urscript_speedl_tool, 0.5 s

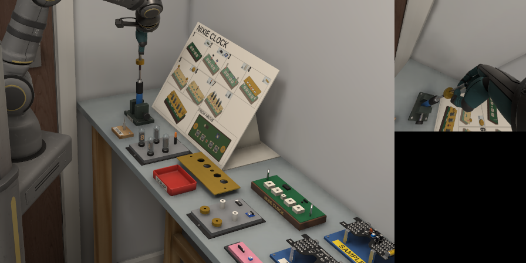R -123 648 1724, -2 100 5, -9 -5 99, 1, tips 16 28 90, 16 45 92, 5 37 55. Camera 1659, 3 46 89, 100 -6 0

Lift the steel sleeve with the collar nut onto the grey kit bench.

speedl(in_tool([0.000, 0.001, -0.013, 0.00, 0.00, 0.00]), a=5)
rq_move(253)
set_thumb([0.000, 0.000, 0.000])
set_index([0.000, 0.000, 0.000])
set_middle([0.000, 0.000, 0.000])
